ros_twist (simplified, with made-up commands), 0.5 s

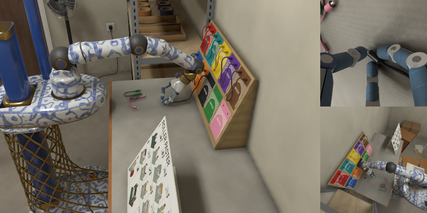R 532 70 19, -60 10 -79, 68 -46 -58, 18, tips 0 -19 147, 15 5 146, -15 6 150. Base. Camera 327 -1332 963, 10 81 -57, 99 -13 -1

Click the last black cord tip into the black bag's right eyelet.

twist: {linear: {x: -0.004, y: -0.004, z: 0.015}, angular: {x: 0.23, y: 0.05, z: -0.07}}
gripper: {position: 0.023}
thumb: {thumb_x: 0.000, thumb_y: 0.000, thumb_z: 0.000}
index: {index_x: -0.009, index_y: -0.001, index_z: -0.002}
middle: {middle_x: -0.001, middle_y: 0.004, middle_z: -0.004}
cmd_vel: {linear: {x: 0.000, y: 0.000}, angular: {z: 0.000}}
